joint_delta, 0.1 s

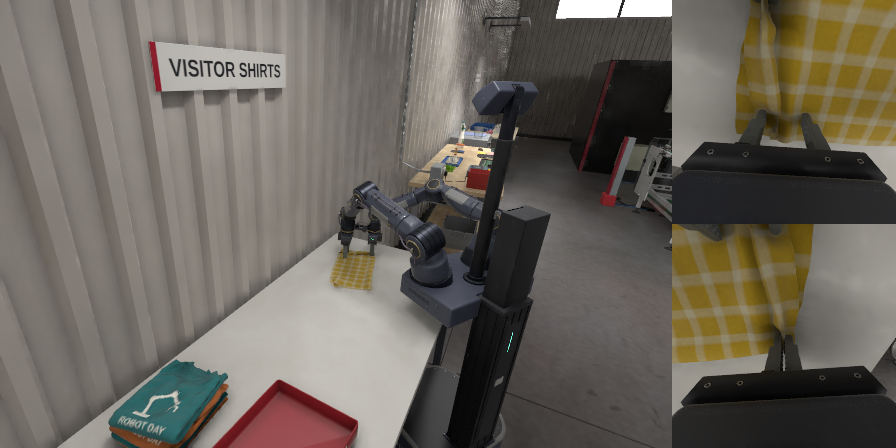R joints -8 84 30 58 -59 63 3, 564 49 20, -1 0 -100, 76 -65 -1, 3. L joints 1 74 3 55 -29 55 -114, 629 168 15, -1 1 -100, -76 65 1, 50. Torso joints 589. Base. Camera -775 1093 889, 79 -48 -39, -51 -86 4

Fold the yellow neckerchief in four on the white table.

R500500500500500500500502 L497503500496499498502507 B500500500
